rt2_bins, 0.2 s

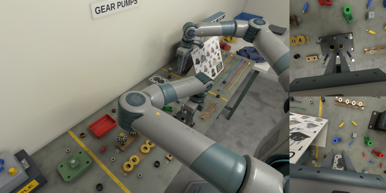R 662 -323 171, 0 0 -100, -3 100 0, 34. L 428 -42 100, 0 0 -100, 0 -100 0, 16. Base. Camera 271 525 777, 45 -56 -69, -76 -65 4

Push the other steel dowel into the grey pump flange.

0 128 128 128 128 128 128 188 128 128 130 128 128 128 222 128 128 128
